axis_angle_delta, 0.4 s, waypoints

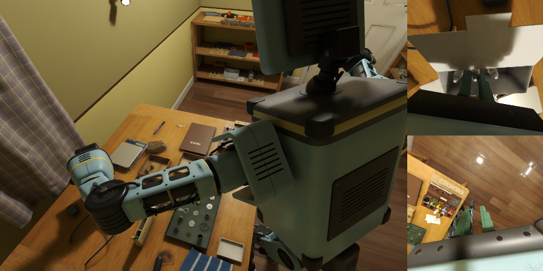R 438 -265 334, 0 0 -100, 1 -100 0, 23. L 387 646 72, 0 1 -100, 100 3 0, 16. Base. Camera -186 485 843, 62 -30 -72, -44 -90 0

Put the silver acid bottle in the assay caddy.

right position: 0.0 0.0 0.0
left position: 0.0 -2.2 11.3; rotation: 0.02 -0.03 -1.00 5.4; gripper: 1.0
base: 0.0 0.0 0.0
